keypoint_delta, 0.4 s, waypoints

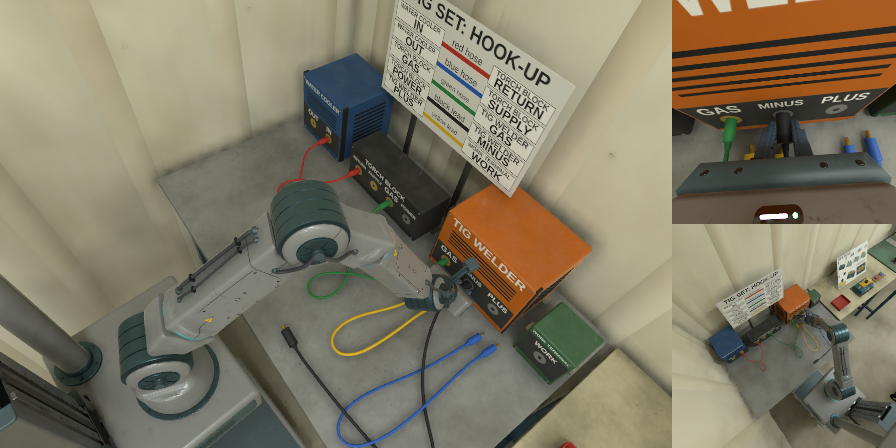R 342 933 494, 59 70 41, 57 1 -82, 21. Base. Camera 1852, 4 81 58, 100 -5 0

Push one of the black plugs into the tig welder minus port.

R501501501484498525516499476 B500500500
